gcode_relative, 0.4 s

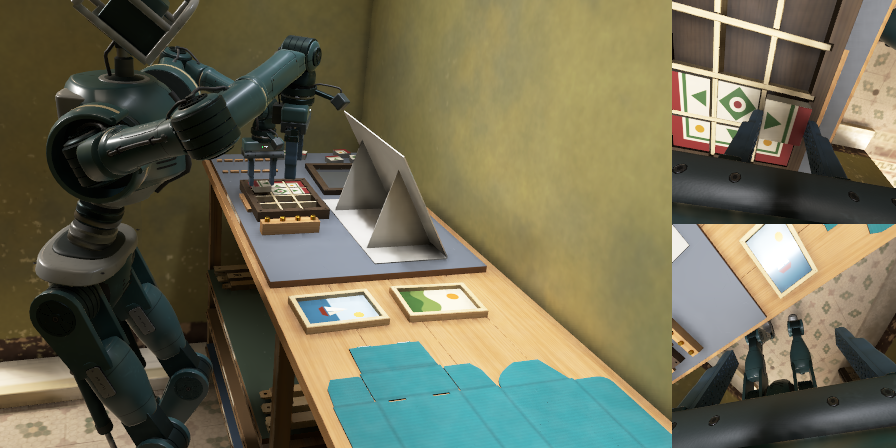R 398 -124 1175, 0 0 -100, 0 -100 0, 110. L 263 427 936, 0 0 -100, -93 -36 0, 47. Base. Camera 508 -1411 1590, -1 92 -38, 100 5 8

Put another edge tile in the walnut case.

T2 G91 G1 X0.2 Y-1.2 Z0.0 A0.0 B0.0 C0.0 S37.5
